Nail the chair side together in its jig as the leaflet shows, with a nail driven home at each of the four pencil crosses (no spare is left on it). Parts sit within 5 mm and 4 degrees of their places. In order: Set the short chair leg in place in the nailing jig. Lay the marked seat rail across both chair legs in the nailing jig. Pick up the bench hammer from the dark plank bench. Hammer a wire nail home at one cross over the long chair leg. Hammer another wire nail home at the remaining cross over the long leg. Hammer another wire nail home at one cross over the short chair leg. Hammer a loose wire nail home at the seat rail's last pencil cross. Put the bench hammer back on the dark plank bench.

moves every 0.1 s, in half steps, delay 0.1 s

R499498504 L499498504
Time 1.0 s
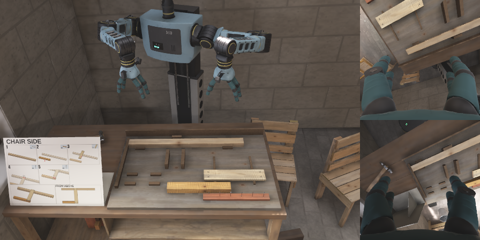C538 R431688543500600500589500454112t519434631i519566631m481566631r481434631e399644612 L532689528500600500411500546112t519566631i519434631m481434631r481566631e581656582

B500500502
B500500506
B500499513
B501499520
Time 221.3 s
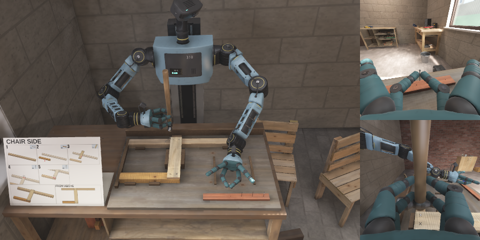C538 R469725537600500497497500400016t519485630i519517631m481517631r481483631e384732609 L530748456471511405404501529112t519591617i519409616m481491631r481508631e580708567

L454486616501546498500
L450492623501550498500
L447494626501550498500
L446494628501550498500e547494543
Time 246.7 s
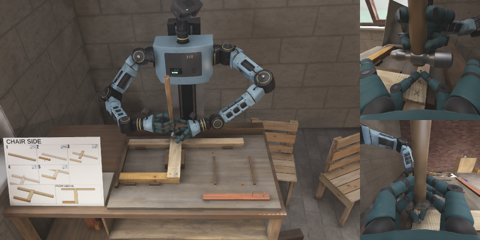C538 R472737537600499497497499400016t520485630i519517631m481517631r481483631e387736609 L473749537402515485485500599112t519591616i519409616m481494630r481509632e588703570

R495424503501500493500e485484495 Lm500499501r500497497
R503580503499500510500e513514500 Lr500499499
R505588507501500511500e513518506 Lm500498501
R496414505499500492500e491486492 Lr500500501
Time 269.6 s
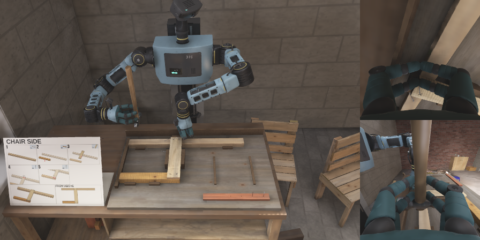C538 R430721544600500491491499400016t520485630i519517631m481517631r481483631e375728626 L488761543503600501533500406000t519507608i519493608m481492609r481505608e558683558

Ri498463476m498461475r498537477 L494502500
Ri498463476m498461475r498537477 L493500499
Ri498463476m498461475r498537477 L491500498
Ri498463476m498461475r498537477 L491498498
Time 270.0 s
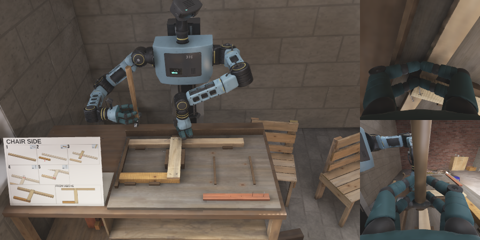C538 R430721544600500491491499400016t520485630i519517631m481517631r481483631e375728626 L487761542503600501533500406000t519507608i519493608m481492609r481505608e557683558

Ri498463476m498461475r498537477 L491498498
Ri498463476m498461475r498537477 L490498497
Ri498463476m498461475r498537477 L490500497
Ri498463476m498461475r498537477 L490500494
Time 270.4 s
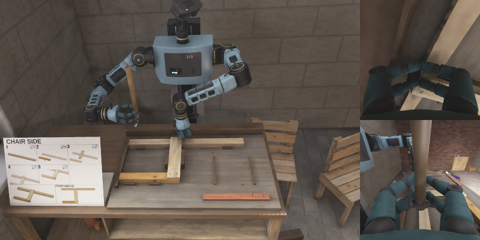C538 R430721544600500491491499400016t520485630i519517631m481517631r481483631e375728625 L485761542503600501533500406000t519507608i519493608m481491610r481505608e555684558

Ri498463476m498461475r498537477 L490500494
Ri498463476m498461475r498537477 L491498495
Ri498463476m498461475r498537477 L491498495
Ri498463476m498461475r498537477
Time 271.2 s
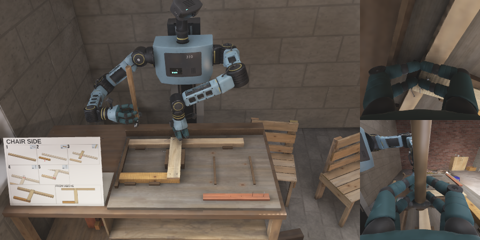C538 R430721544600500491491499400016t520485630i519517631m481517631r481483631e375728625 L482761541503600501533500405000t519507608i519493608m481488611r481504607e552684558

Ri498463476m498461475r498537477
Ri498463476m498461475r498537477
Ri498463476m498461475r498537477
Ri498463476m498461475r498537477
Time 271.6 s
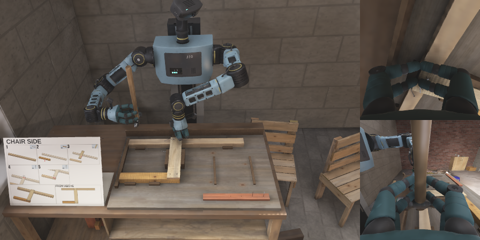C538 R430721544600500491491499400016t520485630i519517631m481517631r481483631e375728625 L482761541503600501533500405000t519507608i519493608m481488611r481504607e552684558

Ri498463476m498461475r498537477
Ri498463476m498461475r498537477 Lt500498500
Ri498463476m498461475r498537477
Ri498463476m498461475r498537477
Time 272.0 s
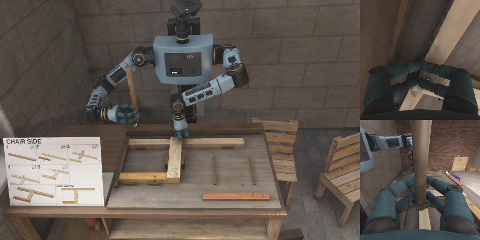C538 R430721544600500491491499400016t520485630i519517631m481517631r481483631e375728625 L482761541503600501533500405000t519507608i519493608m481488611r481504607e552684558

Ri498463476m498461475r498537477 Lt500499499
Ri498463476m498461475r498537477
Ri498463476m498461475r498537477
Ri498463476m498461475r498537477
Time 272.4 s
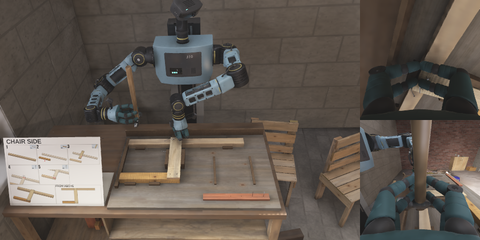C538 R430721544600500491491499400016t520485630i519517631m481517631r481483631e375728625 L482761541503600501533500405000t519506609i519493609m481488611r481504607e552684558

Ri498463476m498461475r498537477
Ri498463476m498461475r498537477
Ri498463476m498461475r498537477
Ri498463476m498461475r498537477
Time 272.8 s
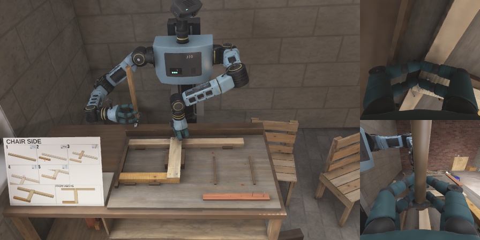C538 R430721544600500491491499400016t520485630i519517631m481517631r481483631e375728625 L482761541503600501533500405000t519506609i519493609m481488611r481504607e552684558

Ri498463476m498461475r498537477
Ri498463476m498461475r498537477
Ri498463476m498461475r498537477
Ri498463476m498461475r498537477
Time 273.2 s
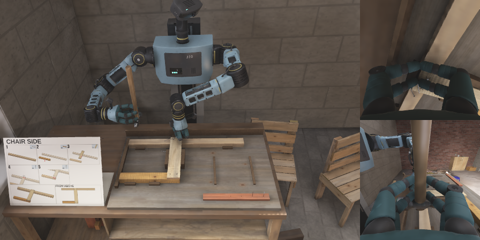C538 R430721544600500491491499400016t520485630i519517631m481517631r481483631e375728625 L482761541503600501533500405000t519506609i519493609m481488611r481504607e552684558

Ri498463476m498461475r498537477
Ri498463476m498461475r498537477
Rt500524487i498463476m498461475r498537477 Lt500500499
Ri498463476m498461475r498537477 Li500501499
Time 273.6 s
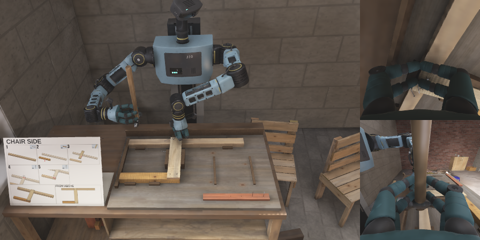C538 R430721544600500491491499400016t520485630i519517631m481517631r481483631e375728625 L482761541503600501533500405000t519506609i519493609m481488611r481504607e552684558

Ri498463476m498461475r498537477 Lr500501500
Ri498463476m498461475r498537477 L501498498t500502500i500498500m500504497r500503501
Ri498463476m498461475r498537477 Lt500506501i500494501m500500498r500507502
Ri498463476m498461475r498537477 L500496500t500508501i500492501m500498498r500509502
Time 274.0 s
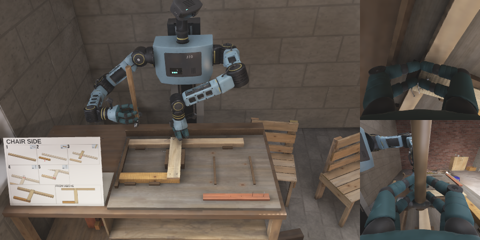C538 R430721544600500491491499400016t520485630i519517631m481517631r481483631e375728625 L482761541503600501533500405000t519508608i519493608m481488611r481506608e552684558

Ri498463476m498461475r498537477 L502492501r500507501
Ri498463476m498461475r498537477 L502488504t500503500i500496500m500499497
Ri498463476m498461475r498537477 L503486505
Ri498463476m498461475r498537477 L503486505m500500499
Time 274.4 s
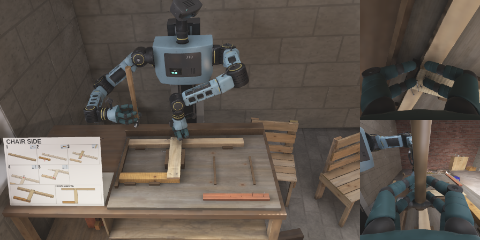C538 R430721544600500491491499400016t520485630i519517631m481517631r481483631e375728625 L482760541503600501533500406013t519515609i519486609m481486609r481513609e552683558

Ri498463476m498461475r498537477 L503488503t500499500i500501500
Ri498463476m498461475r498537477 Li500501500m500500501
Ri498463476m498461475r498537477
Ri498463476m498461475r498537477
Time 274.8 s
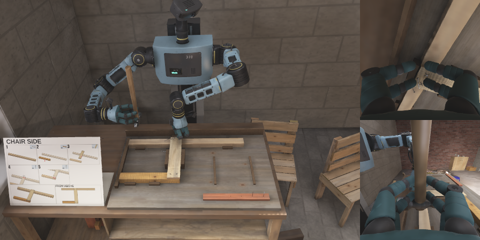C538 R430721544600500491491499400016t520485630i519517631m481517631r481483631e375728625 L482758541503600501533500406012t519514609i519486609m481486609r481514609e553683558

Ri498463476m498461475r498537477
Ri498463476m498461475r498537477
Ri498463476m498461475r498537477 L502500501500502500500
Ri498463476m498461475r498537477 L499500502500510500500
Ri498463476m498461475r498537477 L497502500500520500500
Ri498463476m498461475r498537477 L497504500500528500500
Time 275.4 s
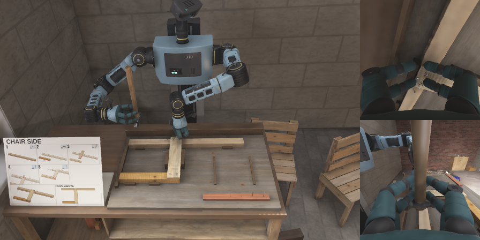C538 R430721544600500491491499400016t520485630i519517631m481517631r481483631e375728626 L482758541503600501530500405011t519514609i519486609m481486609r481514609e552683558

Ri498463476m498461475r498537477 L497506500500530500500
Ri498463476m498461475r498537477 L499506502
Ri498463476m498461475r498537477 L499506502500510500500
Ri498463476m498461475r498537477 L502506501
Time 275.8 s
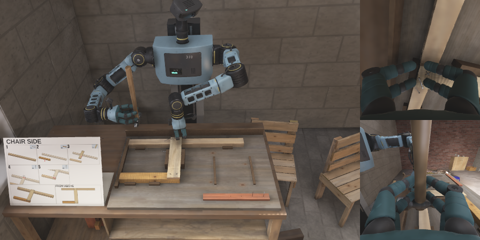C538 R430721544600500491491499400016t520485630i519517631m481517631r481483631e375728626 L481760541503600500515500401011t519514609i519486609m481486609r481514609e551684558

Ri498463476m498461475r498537477 L503506500499502502500
Ri498463476m498461475r498537477 L503504497499504502500
Rt500524488i498463476m498461475r498537477 L504502493500508500500
Ri498463476m498461475r498537477 L502500491500510500500
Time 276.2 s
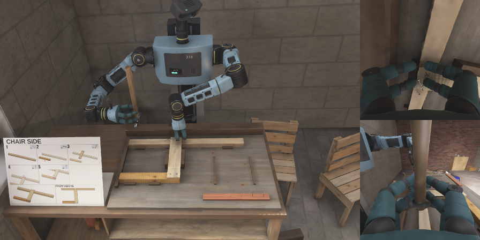C538 R430721544600500491491499400016t520485630i519517631m481517631r481483631e375728626 L481761540503600500512500401011t519514609i519486609m481486609r481514609e551685557

Ri498463476m498461475r498537477 L502498491500510500500
Ri498463476m498461475r498537477 L502498491500508500500
Ri498463476m498461475r498537477 L503498490500508500500
Ri498463476m498461475r498537477 L503498490499508502500
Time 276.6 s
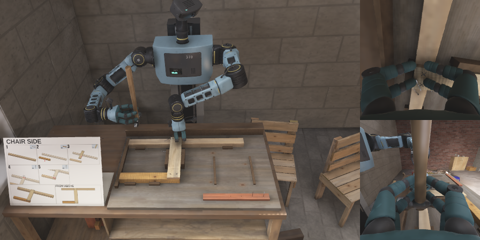C538 R430721544600500491491499400016t520485630i519517631m481517631r481483631e375728626 L481761538503600500508500400011t519514609i519486609m481486609r481514609e551685557

Ri498463476m498461475r498537477 L502498491499510502500
Ri498463476m498461475r498537477 L502500491500510500500
Ri498463476m498461475r498537477 L502500491500510500500
Ri498463476m498461475r498537477 L502498491500508500500
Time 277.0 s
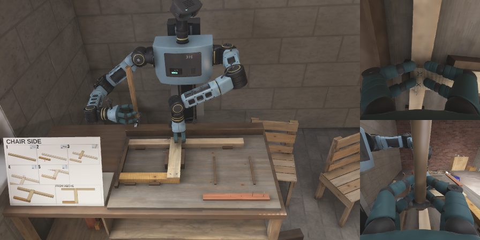C538 R430721544600500491491499400016t520485630i519517631m481517631r481483631e375728626 L481761536503600500502500400011t519514609i519486609m481486609r481514609e551685557

Ri498463476m498461475r498537477 L502496494499508502500
Ri498463476m498461475r498537477
Ri498463476m498461475r498537477 L503494503
Ri498463476m498461475r498537477 L503492505
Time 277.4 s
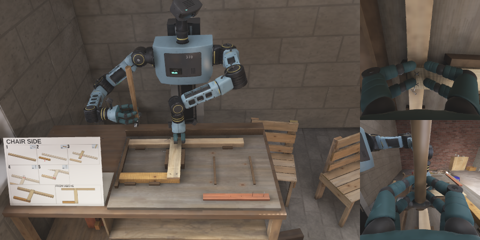C538 R430721544600500491491499400016t520485630i519517631m481517631r481483631e375728626 L481761535503600500497500400011t519514609i519486609m481486609r481514609e551686557

Ri498463476m498461475r498537477 L502492507
Ri498463476m498461475r498537477
Ri498463476m498461475r498537477
Ri498463476m498461475r498537477
Ri498463476m498461475r498537477
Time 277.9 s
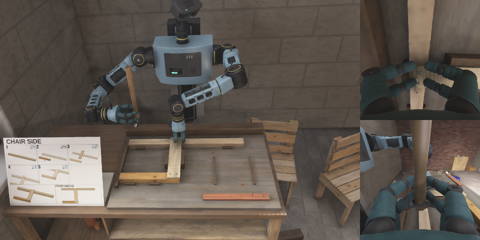C538 R430721544600500491491499400016t520485630i519517631m481517631r481483631e375728626 L481760535502600500497500400011t519514609i519486609m481486609r481514609e551685557

Ri498463476m498461475r498537477
Ri498463476m498461475r498537477 L503500503500502500500
Ri498463476m498461475r498537477 L503500505500508500500
Ri498463476m498461475r498537477 L503502508500512500500
Ri498463476m498461475r498537477 L503504508500514500500
Ri498463476m498461475r498537477 L503504508500512500500
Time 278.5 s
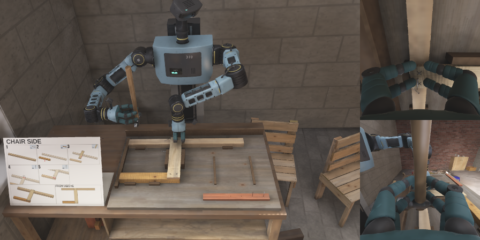C538 R430721544600500491491499400016t520485630i519517631m481517631r481483631e375728626 L481760536503600500491500400011t519514609i519486609m481486609r481514609e551685557

Ri498463476m498461475r498537477 L503504505500508500500
Ri498463476m498461475r498537477 L502504504
Ri498463476m498461475r498537477 L502504501
Ri498463476m498461475r498537477 L502504501
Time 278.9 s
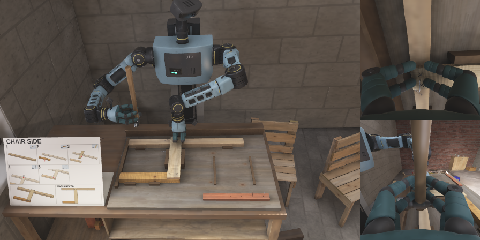C538 R430721544600500491491499400016t520485630i519517631m481517631r481483631e375728626 L481761537503600500488500401011t519514609i519486609m481486609r481514609e551686557

Ri498463476m498461475r498537477
Ri498463476m498461475r498537477
Ri498463476m498461475r498537477
Ri498463476m498461475r498537477
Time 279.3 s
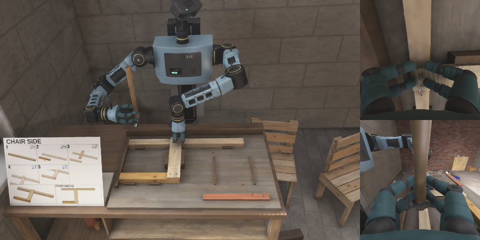C538 R430721544600500491491499400016t520485630i519517631m481517631r481483631e375728625 L481761537503600500488500401011t519514609i519486609m481486609r481514609e551686557

Ri498463476m498461475r498537477
Ri498463476m498461475r498537477
Ri498463476m498461475r498537477
Ri498463476m498461475r498537477 Lr500501501
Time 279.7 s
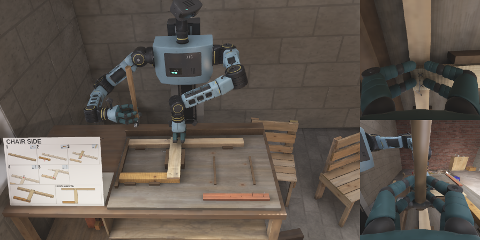C538 R430721544600500491491499400016t520485630i519517631m481517631r481483631e375728625 L481761537502600500488500401011t519514609i519486609m481486609r481514609e551686557

Ri498463476m498461475r498537477
Ri498463476m498461475r498537477
Ri498463476m498461475r498537477
Ri498463476m498461475r498537477
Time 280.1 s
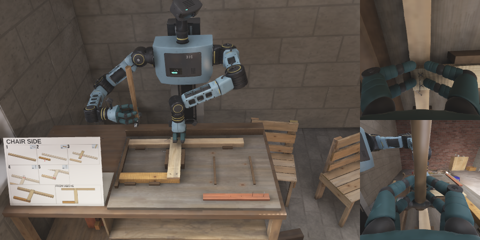C538 R430721544600500491491499400016t520485630i519517631m481517631r481483631e375728625 L481761537502600500488500401011t519514609i519486609m481486609r481514609e551686557

Ri498463476m498461475r498537477
Ri498463476m498461475r498537477
Ri498463476m498461475r498537477 Lm500500501
Ri498463476m498461475r498537477
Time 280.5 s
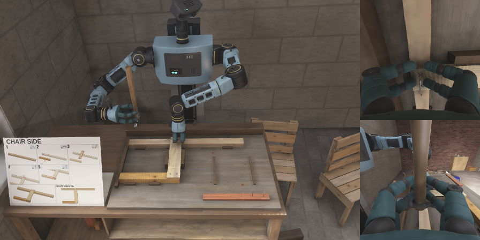C538 R430721544600500491491499400016t520485630i519517631m481517631r481483631e375728625 L481761537502600500488500401011t519514609i519486609m481486609r481514609e551686557

Ri498463476m498461475r498537477 Lr500502501
Ri498463476m498461475r498537477
Ri498463476m498461475r498537477 Lt500495500i500505500m500505501r500496501
Ri498463476m498461475r498537477 Lm500505500r500495500
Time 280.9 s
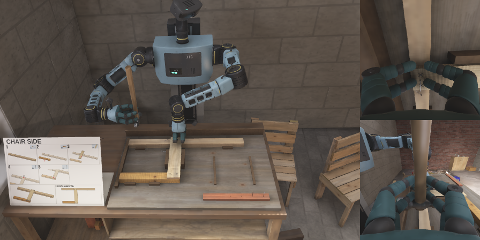C538 R430721544600500491491499400016t520485630i519517631m481517631r481483631e375728625 L481761537502600500488500401011t519514609i519486609m481486609r481514609e551686557

Ri498463476m498461475r498537477 Lt500495500i500505500m500505500
Ri498463476m498461475r498537477 Lt500495500i500505500m500505500r500495500
Ri498463476m498461475r498537477 Lt500495500i500505500m500505500r500495500
Ri498463476m498461475r498537477
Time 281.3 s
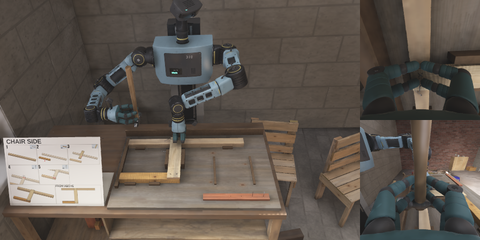C538 R430721544600500491491499400016t520485630i519517631m481517631r481483631e375728625 L481761537503600500488500401000t519507609i519493609m481493609r481507609e551686557

Ri498463476m498461475r498537477 Lt500499499i500502499m500501500r500499500
Ri498463476m498461475r498537477 L503500503t500499498i500503497m500501499r500499499
Ri498463476m498461475r498537477
Ri498463476m498461475r498537477 Lm500500499r500500499
